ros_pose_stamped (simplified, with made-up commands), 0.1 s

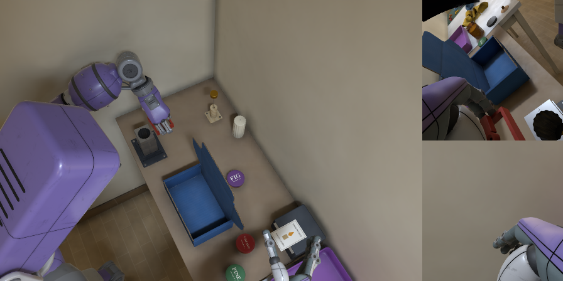R 452 -287 385, 73 68 9, 67 -68 -30, 96, tips 15 -12 123, 21 106 124, 4 106 125, -13 107 122. L 498 244 160, 23 7 -97, 18 98 11, 60, tips 16 -7 124, 23 -81 125, 6 -81 125, -10 -43 56. Base. Camera 196 -296 1177, 33 33 -89, 73 -68 1
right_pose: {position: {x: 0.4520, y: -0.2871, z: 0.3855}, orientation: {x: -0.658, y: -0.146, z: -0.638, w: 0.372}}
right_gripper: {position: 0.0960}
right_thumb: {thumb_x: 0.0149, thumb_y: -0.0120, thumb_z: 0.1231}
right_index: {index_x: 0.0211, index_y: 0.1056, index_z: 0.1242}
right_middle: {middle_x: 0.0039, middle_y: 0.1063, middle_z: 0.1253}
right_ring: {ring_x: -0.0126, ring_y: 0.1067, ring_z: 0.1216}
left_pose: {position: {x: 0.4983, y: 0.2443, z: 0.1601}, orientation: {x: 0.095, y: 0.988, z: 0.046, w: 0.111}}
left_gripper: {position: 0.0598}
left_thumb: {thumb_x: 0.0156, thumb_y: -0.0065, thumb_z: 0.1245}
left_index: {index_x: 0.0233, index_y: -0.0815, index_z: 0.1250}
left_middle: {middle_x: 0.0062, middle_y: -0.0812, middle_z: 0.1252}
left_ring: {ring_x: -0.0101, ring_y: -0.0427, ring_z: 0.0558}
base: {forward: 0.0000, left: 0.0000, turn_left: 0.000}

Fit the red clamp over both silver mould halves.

right_pose: {position: {x: 0.4518, y: -0.2867, z: 0.3855}, orientation: {x: -0.658, y: -0.146, z: -0.638, w: 0.372}}
left_pose: {position: {x: 0.4612, y: 0.2553, z: 0.1617}, orientation: {x: 0.117, y: 0.986, z: 0.041, w: 0.107}}
left_gripper: {position: 0.0448}
left_thumb: {thumb_x: 0.0190, thumb_y: -0.0476, thumb_z: 0.1164}
left_index: {index_x: 0.0215, index_y: -0.0595, index_z: 0.1210}
left_middle: {middle_x: 0.0056, middle_y: -0.0593, middle_z: 0.1198}
left_ring: {ring_x: -0.0101, ring_y: -0.0427, ring_z: 0.0557}
base: {forward: 0.0000, left: -0.0002, turn_left: 0.000}
